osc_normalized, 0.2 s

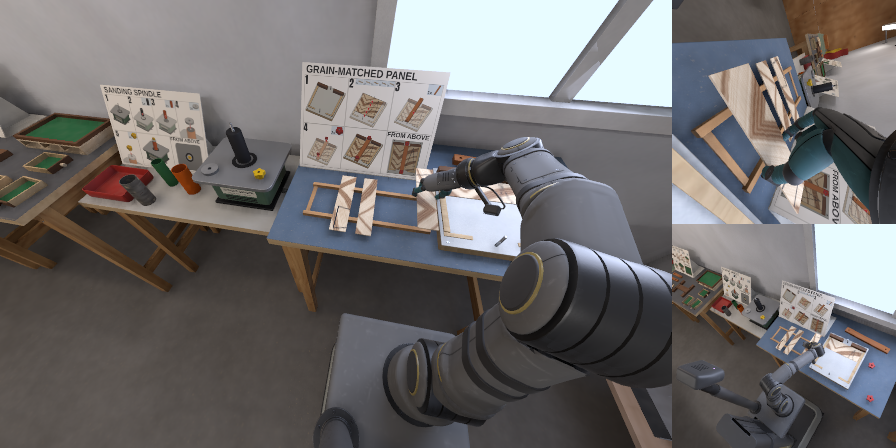R 461 14 942, 41 -1 -91, 1 100 0, 28, tips 12 11 104, 13 67 105, 5 38 53. Base. Camera 12 172 1371, 59 11 -80, 18 -98 0

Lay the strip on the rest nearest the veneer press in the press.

[0.008, -0.094, -0.002, 0.026, 0.005, -0.208, 0.68, 0.000, 0.000, 0.000, 0.000, 0.000, 0.000, 0.000, 0.000, 0.000, 0.000, 0.000, 0.000]
